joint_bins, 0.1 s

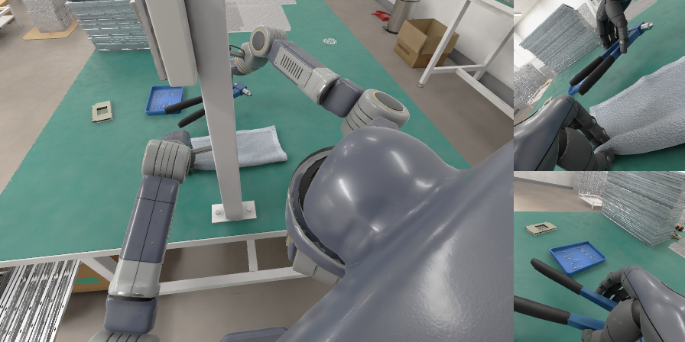R joints 74 78 -74 62 92 -56 0, 580 -507 74, 17 31 -94, 97 -24 9, 51, tips 16 14 124, 21 80 125, 4 79 125, -13 79 121, -28 85 110. L joints -48 53 -11 58 -9 -61 28, 494 -309 21, 17 -20 -97, -81 53 -25, 7, tips 16 -23 125, 21 -44 123, 4 -46 125, -13 -47 122, -28 -49 109. Torso joints 399. Camera 79 -63 507, 40 -51 -76, -79 -62 0

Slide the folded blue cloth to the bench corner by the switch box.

128 128 128 129 128 128 128 97 128 128 128 128 128 128 128 128 128 128 128 128 128 128 128 131 127 129 131 132 127 122 0 128 128 128 128 128 128 128 128 128 128 128 128 128 128 128 128
